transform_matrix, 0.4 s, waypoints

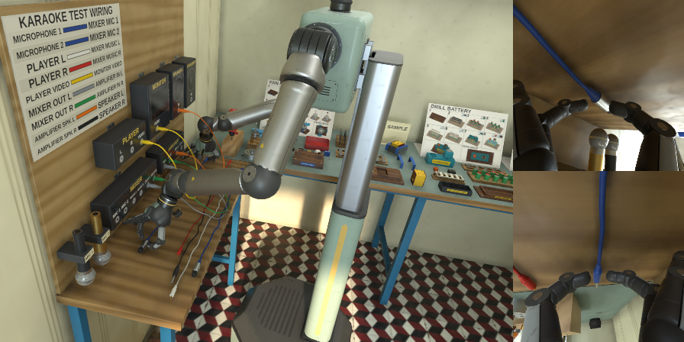R 580 -199 16, 18 -37 -91, 96 29 8, 20, tips 0 -20 129, 23 102 129, 0 18 131, -23 102 130. L 481 425 15, 29 42 -86, -90 42 -9, 28, tips 0 24 129, 23 -103 129, 0 -22 130, -23 -101 131. Base. Camera -112 1197 821, 26 -84 -48, -93 -34 9
right matrix: -0.231 0.955 0.185 0.580 0.885 0.286 -0.369 -0.199 -0.405 0.078 -0.911 0.016; gripper: 0.020; thumb: 0.000 -0.020 0.129; index: 0.023 0.102 0.129; middle: 0.000 0.018 0.131; ring: -0.023 0.102 0.130
left matrix: -0.326 -0.900 0.288 0.481 -0.802 0.425 0.420 0.425 -0.501 -0.094 -0.860 0.015; gripper: 0.028; thumb: 0.000 0.024 0.129; index: 0.023 -0.103 0.129; middle: 0.000 -0.022 0.130; ring: -0.023 -0.101 0.131
base: 0.000 0.000 0.000

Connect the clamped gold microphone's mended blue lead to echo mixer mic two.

right matrix: -0.229 0.956 0.182 0.581 0.884 0.283 -0.372 -0.203 -0.407 0.076 -0.910 0.000; index: 0.023 0.102 0.130; ring: -0.023 0.102 0.129
left matrix: -0.313 -0.908 0.279 0.485 -0.808 0.409 0.425 0.430 -0.500 -0.093 -0.861 -0.001; ring: -0.023 -0.103 0.128
